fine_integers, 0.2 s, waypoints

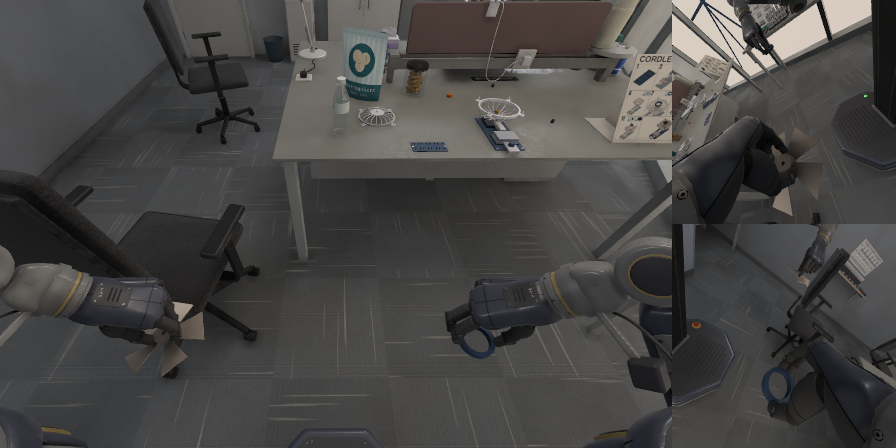R 289 -233 153, 0 0 -100, 18 98 0, 48, tips 16 16 124, 23 79 126, 7 78 126, -11 43 56, -22 42 51. L 289 283 153, 0 0 -100, -17 98 0, 12, tips 15 -28 124, 15 -66 125, 6 -44 67, -10 -42 59, -22 -41 54. Base. Head 0 48. Camera 111 -2 625, 67 0 -74, 0 -100 0
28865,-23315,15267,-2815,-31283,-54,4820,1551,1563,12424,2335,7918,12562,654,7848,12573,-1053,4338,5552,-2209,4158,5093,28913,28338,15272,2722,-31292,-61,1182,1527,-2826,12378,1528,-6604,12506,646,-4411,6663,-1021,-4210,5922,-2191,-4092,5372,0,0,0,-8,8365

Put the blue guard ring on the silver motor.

28777,-23119,15350,-2824,-31249,60,3312,1551,3463,12124,2184,6936,12449,661,6871,12374,-1026,4306,5549,-2131,4060,5169,28827,28535,15245,2938,-31326,93,0,1501,-3224,12290,1615,-6128,12410,641,-4419,6686,-1038,-4200,5820,-2098,-4075,5295,404,-375,0,-29,8363
